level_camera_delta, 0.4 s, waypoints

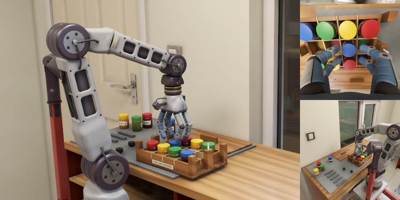R 64 500 1634, 0 100 0, -67 0 74, 48, tips 19 -32 146, 18 32 146, -18 32 146, -18 -32 146. Base. Camera 601, -1 22 98, 100 5 0

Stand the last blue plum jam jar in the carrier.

R499465580500540500504t500498500i500502500m500502500r500498500 B500500500
